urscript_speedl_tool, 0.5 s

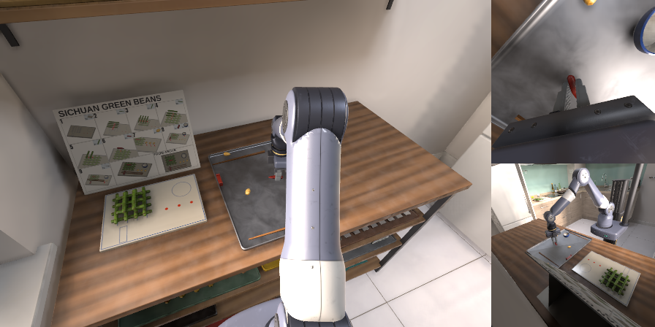R 122 655 608, 1 100 0, 0 0 -100, 13. Base. Camera 674, 0 70 72, 100 0 0

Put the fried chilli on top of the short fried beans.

speedl(in_tool([0.001, -0.001, -0.047, -0.01, 0.00, 0.02]), a=5)
rq_move(235)
set_base([0.000, 0.000, 0.000])
